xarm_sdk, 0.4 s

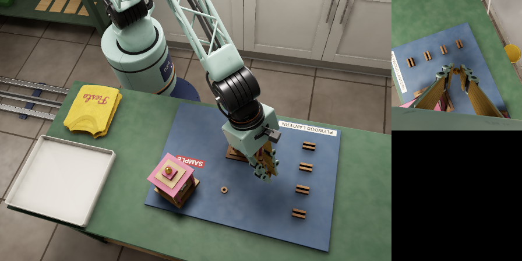R 717 -542 144, 31 -18 -93, -49 -87 0, 21. Camera 733 -916 1103, -25 42 -87, 95 29 -13
arm.set_servo_cartesian([717.2, -541.8, 143.7, 179.7, -21.0, -29.1])
arm.set_gripper_position(100)

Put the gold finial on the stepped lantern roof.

arm.set_servo_cartesian([675.3, -476.4, 205.4, 179.9, -20.3, -29.0])
arm.set_gripper_position(74)
